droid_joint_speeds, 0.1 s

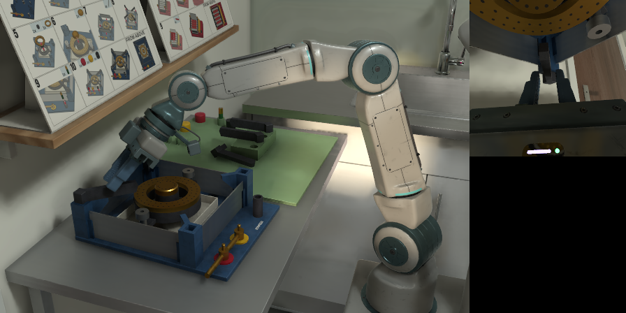R joints 23 14 52 92 2 37 -18, 604 253 119, 53 46 -71, -65 76 0, 24. Torso joints 142. Base. Camera 58 1060 623, 31 -85 -43, -94 -34 -1

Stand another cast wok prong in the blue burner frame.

[0.23, -0.50, -0.09, 0.19, 0.21, 0.20, 0.25, 0.79, 0.000, 0.000, 0.000, 0.00]
